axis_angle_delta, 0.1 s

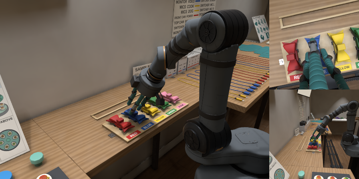R 518 68 928, 52 2 -86, 45 -85 26, 40. Base. Camera -52 613 1383, 65 -63 -43, -69 -72 0

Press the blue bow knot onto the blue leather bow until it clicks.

position: -0.2 -0.1 3.6; gripper: 8.0
base: 0.0 0.0 0.0
